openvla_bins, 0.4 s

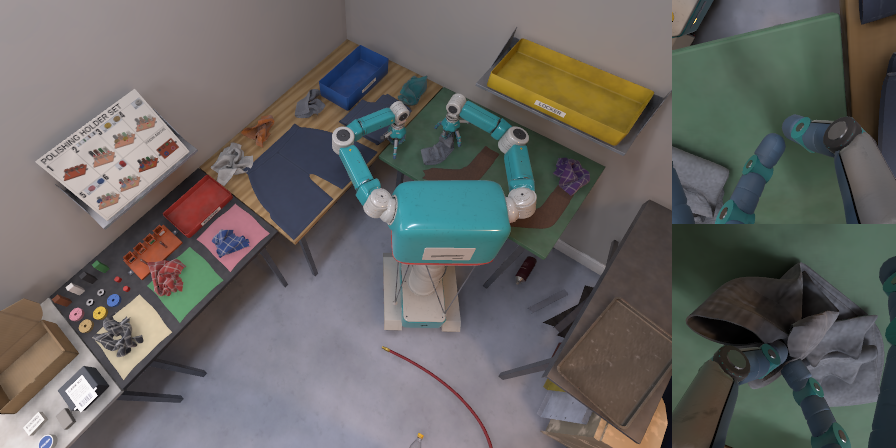R 546 -431 1813, 9 44 89, -76 61 -22, 0, tips 0 -6 124, 75 0 122, 0 6 122, -75 0 122. L 292 -396 1808, 7 45 89, -99 -9 12, 3, tips 0 8 123, 96 0 109, 0 -8 123, -96 0 109. Base. Camera 2350, -8 -45 -89

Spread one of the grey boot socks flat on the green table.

118 135 123 129 132 135 0 128 128 128 128 128 128 128 128 128 128 128 128 116 128 130 128 129 130 8 128 128 128 128 128 128 128 128 128 128 128 128 128 128 128
